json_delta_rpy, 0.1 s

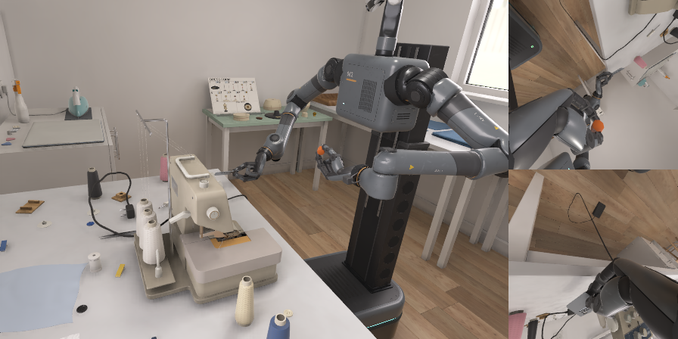R 527 -170 790, 100 3 -1, -2 64 -77, 0, tips 16 39 123, 24 52 124, 6 52 123, -13 42 57. L 363 165 985, 15 -82 55, 0 56 83, 6, tips 17 -31 123, 25 -62 124, 6 -45 64, -14 -43 56. Base. Camera 937 974 1312, -36 -85 -38, -93 37 6

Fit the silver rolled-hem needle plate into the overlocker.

{"right": {"position": {"x": 0.9, "y": 1.8, "z": 1.1}, "rotation": {"roll": 4.1, "pitch": 0.2, "yaw": 0.1}}, "left": {"grip": 0.00}}
